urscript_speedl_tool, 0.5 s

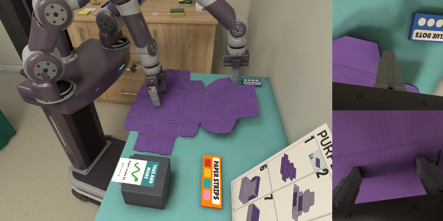R -51 582 761, 16 99 -3, 21 0 98, 94. L 272 544 812, 10 99 -2, 97 -10 -20, 0. Base. Camera 599, -3 66 75, 100 4 0

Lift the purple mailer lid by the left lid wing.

speedl(in_tool([0.001, 0.001, 0.000, 0.00, 0.00, 0.00]), a=5) # right
rq_move(0) # right
speedl(in_tool([0.000, -0.039, -0.073, 0.00, 0.00, 0.00]), a=5) # left
rq_move(255) # left
set_base([0.000, 0.000, 0.000])
